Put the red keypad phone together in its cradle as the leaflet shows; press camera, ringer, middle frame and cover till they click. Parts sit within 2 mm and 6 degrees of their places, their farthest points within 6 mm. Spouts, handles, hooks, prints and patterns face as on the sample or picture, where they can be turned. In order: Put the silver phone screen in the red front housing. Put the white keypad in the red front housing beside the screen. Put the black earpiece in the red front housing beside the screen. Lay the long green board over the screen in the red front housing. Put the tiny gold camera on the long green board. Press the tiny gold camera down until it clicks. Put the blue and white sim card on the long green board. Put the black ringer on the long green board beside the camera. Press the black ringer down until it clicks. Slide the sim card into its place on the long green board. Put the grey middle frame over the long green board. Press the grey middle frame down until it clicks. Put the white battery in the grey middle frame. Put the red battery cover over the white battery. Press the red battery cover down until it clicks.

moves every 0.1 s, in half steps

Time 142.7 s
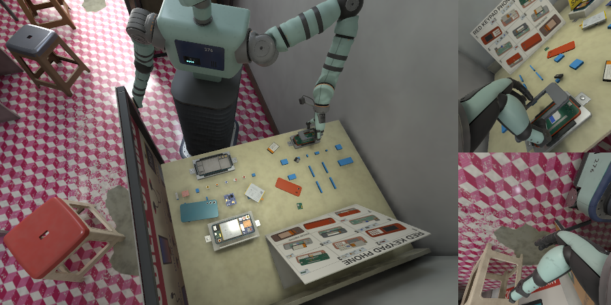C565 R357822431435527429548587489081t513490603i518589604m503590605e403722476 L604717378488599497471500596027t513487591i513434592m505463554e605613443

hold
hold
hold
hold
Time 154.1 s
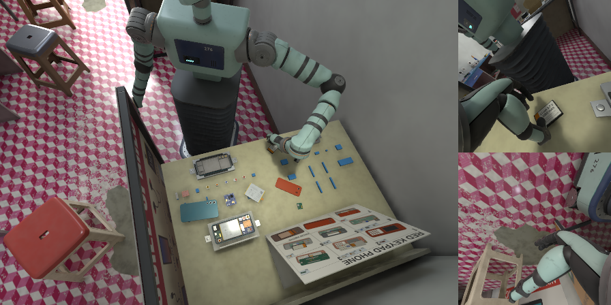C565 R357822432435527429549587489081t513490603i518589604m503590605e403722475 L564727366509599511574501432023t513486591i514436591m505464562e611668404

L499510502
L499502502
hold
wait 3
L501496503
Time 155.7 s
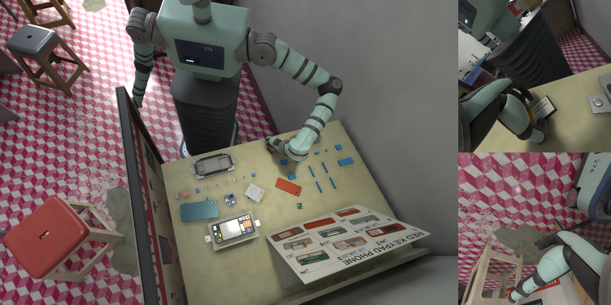C565 R357822432435527429549587489081t513490603i518589604m503590605e403722475 L565733367509599511575501434023t513486591i514436591m505464562e611673405

L501506503498500499500
L499502502
hold
hold
Lt500497500i500503500
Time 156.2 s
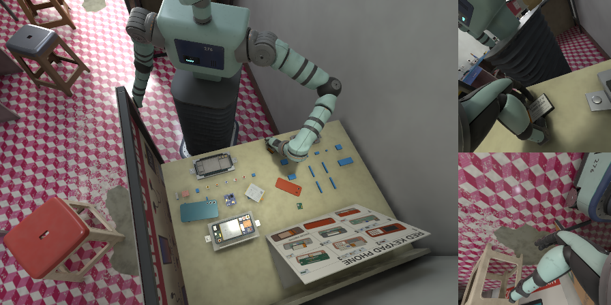C565 R357822432435527429549587489081t513490603i518589604m503590605e403722475 L565734367509599510575500434023t513486591i514436591m505464562e610673405

Lt501492500i501508500
Lt501495500i500501500
Lt500497499i500502499m500500498
Li500502499m500500497
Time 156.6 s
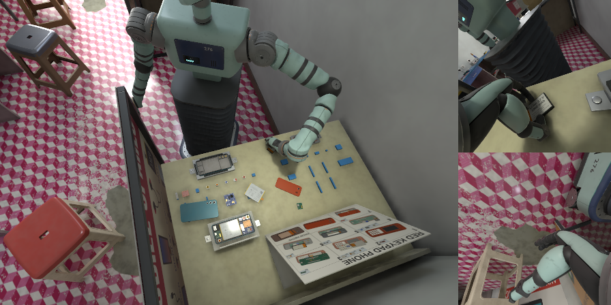C565 R357822432435527429549587489081t513490603i518589604m503590605e403722475 L565734367509599510575500434017t514481591i514439591m505464562e610673405

Lt500498499i501504499
Lm500500497
Lt500497499i500504499m500500497
Lt500496499i500504499
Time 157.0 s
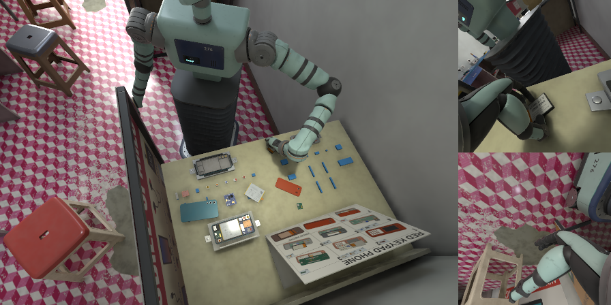C565 R357822432435527429549587489081t513490603i518589604m503590605e403722475 L565734367509599510575500434017t514482590i514440591m505464559e610673405

Lm500500497
L501490503
L501480503
L502462504500498500500
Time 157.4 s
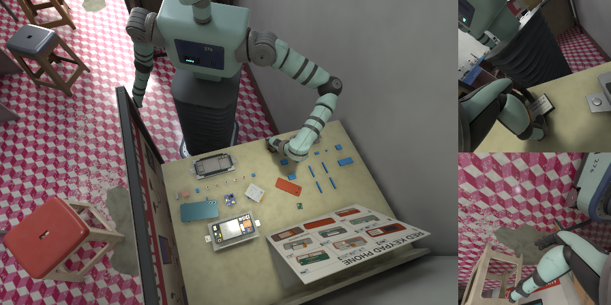C565 R357822432435527429549587489081t513490603i518589604m503590605e403722475 L565733367509599510575500434017t514482590i514440591m505464555e611672405

L512446507500492500500m500499499
L539446520500480500500
L564456533502470501500e527420558
L571472538502466501500e525424565
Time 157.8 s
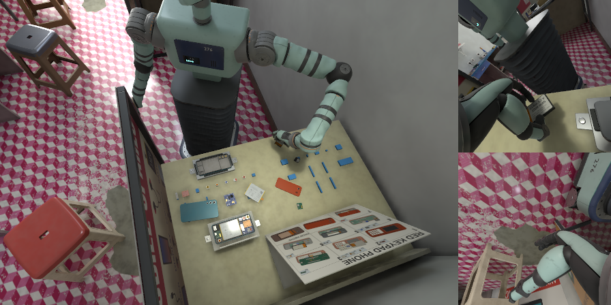C565 R357822431435527428549587489081t513490603i518589604m503590605e403722476 L571723370508599511582500442017t514481591i514440591m505463555e616658413

L569486534500464500500e513438562
Re500500500 L558494527501464498500e509466557
L545496522501464498500
L534496517501462498500
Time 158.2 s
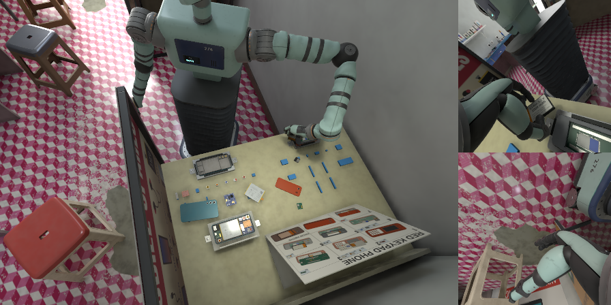C565 R357822432435527429549587489081t513490603i518589604m503590605e403722476 L586720377504599513595500470018t514481591i514440591m505463554e618650426

L527494513501464498500
L519496507500464500500
L512496503500464500500
L509496501500464500500
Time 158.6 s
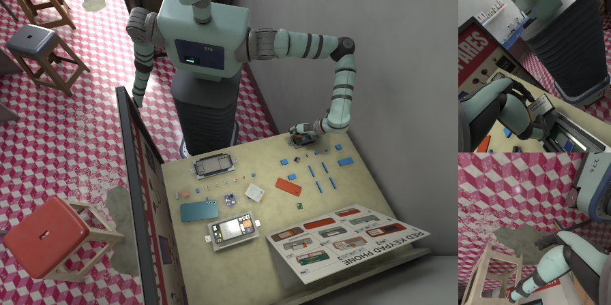C565 R357822432435527429548587489081t513490603i518589604m503590605e403722476 L590720378500599514600500495018t514481591i514440591m505463554e619652436

L506498502500464500500
L506498502500462500500
L509496501500462500500e495526542
L509496501500464500500e494526539
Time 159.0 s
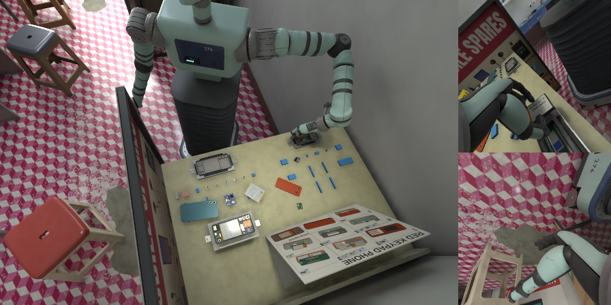C565 R357822432435527429548587489081t513490603i518589604m503590605e403722476 L592720378496599513596500527018t514481591i514440591m505463554e618656445

L509496501500464500500e494516536
L508496503500464500500e492524540
L508498503500464500500e489528540
L507498500500464500500
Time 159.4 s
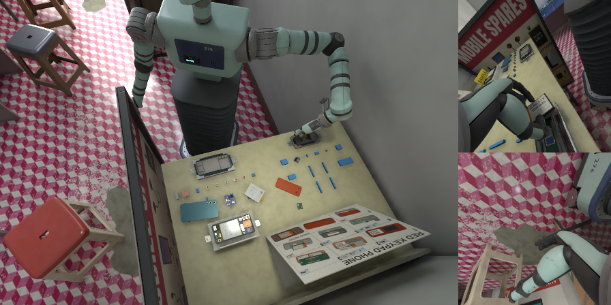C565 R357822432435527428548587489081t513490603i518589604m503590605e403722475 L594720378493599512585500553018t514481591i514440591m505463554e616661453

L507498500500464500500
L507496500498462499500
L508496503500462500500e488512535
L508496503500464500500e486522534
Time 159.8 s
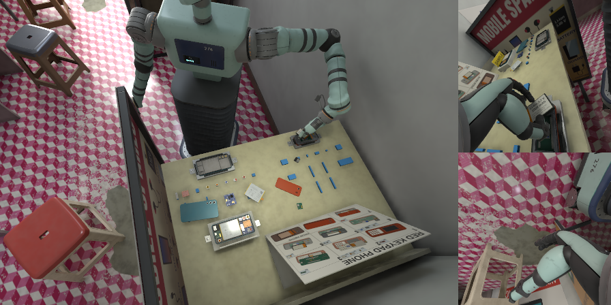C565 R357822432435527428548587489081t513490603i518589604m503590605e403722475 L596720378490599509567500575018t514481591i514440591m505463554e614662460

L509496501500464500500e486514529
L507498500500464500500e487510527
L507498500498464499500e484520530
L508496503498464499500
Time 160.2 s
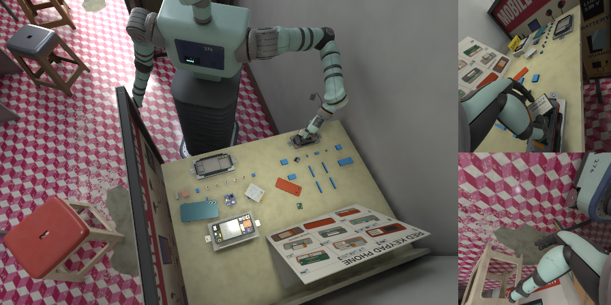C565 R357822432435527429548587489081t513490603i518589604m503590605e403723476 L598720378488599506543500590018t514481591i514440591m505463554e611666467

L506496502500464500500e483518527
L507496500500462500500e482526522
L509498501500462500500
L509498501500464500500
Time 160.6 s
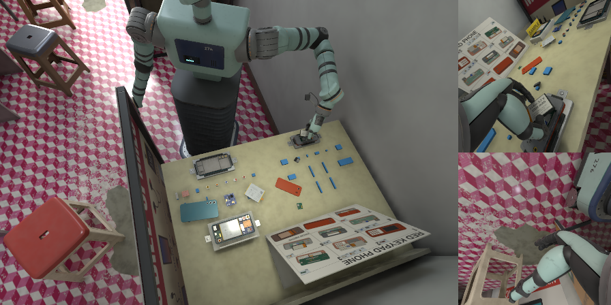C565 R357822432435527428548587489081t513490603i518589604m503590605e403722475 L600720378486599502515500599018t514481591i514440591m505463554e607669472

L507498500500464500500e490506515
L507498500500464500500
L506498502500464500500
L506502502500466500500
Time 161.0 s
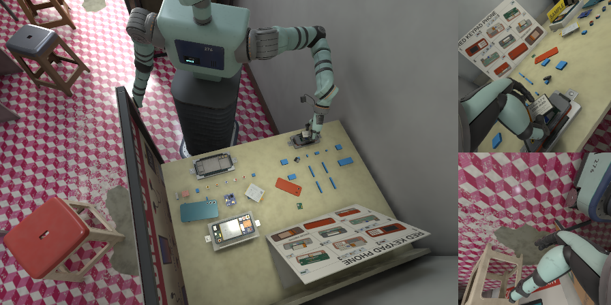C565 R357822432435527429548587489081t513490603i518589604m503590605e403723476 L602720378486599499491500600018t514481591i514440591m505463554e605671475

L504510500500470500500
L503516499500480500500
L503520499500488500500
L500518500
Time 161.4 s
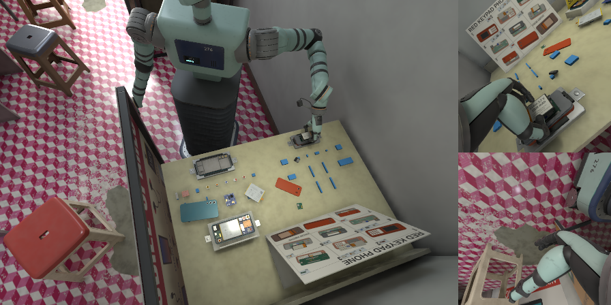C565 R357822432435527428548587489081t513490603i518589604m503590605e403723476 L603724378487599496471500596018t514481591i514440591m505463554e603675476

L499512502
L500504500
hold
hold
hold
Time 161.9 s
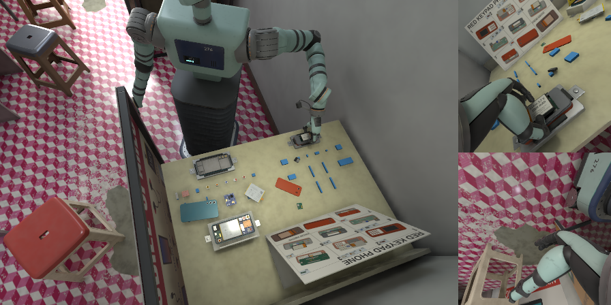C565 R357822432435527428548587489081t513490603i518589604m503590605e403723476 L603726378487599496471500596018t514481591i514440591m505463554e603676476

hold
hold
L498498499
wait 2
L498498499499498502500
L498500499500496504500
L498504499
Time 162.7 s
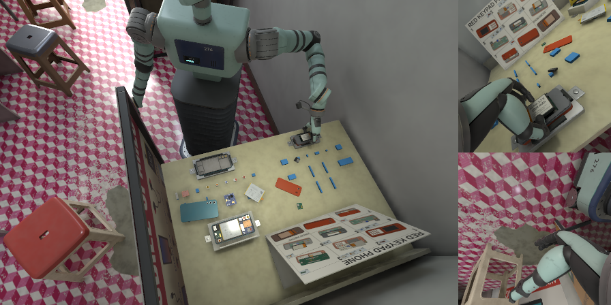C565 R357822432435527428549587489081t513490603i518589604m503590605e403723476 L603726378485599495469500595018t514481591i514440591m505463554e603677476

L497506501499498502500
L499504502499498502500
L500502500
L498502499
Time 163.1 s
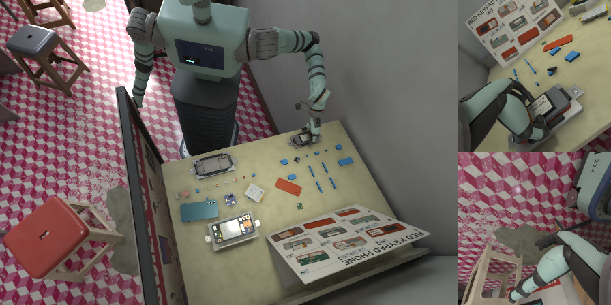C565 R357822432435527428548587489081t513490603i518589604m503590605e403723476 L602728378484599495469500595018t513481591i514440591m505463554e602678476

L497500498
L498500499
L498500499
L498500499
hold
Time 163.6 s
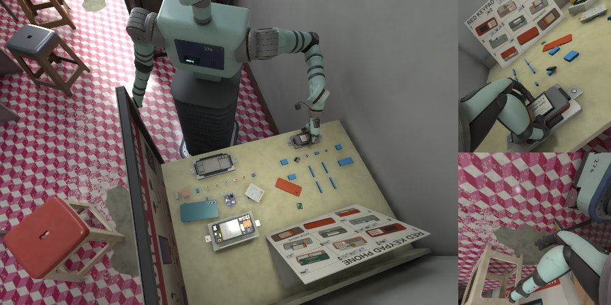C565 R357822432435527428549587489081t513490603i518589604m503590605e403723476 L602728378484599495468500595018t513481591i514440591m505463554e602679476

hold
Lt500498500i500502500
Lt500500501i500501500
Lt500501500i500499500
Lt500502500i500498500
Lt500503500i500497500
L500498500
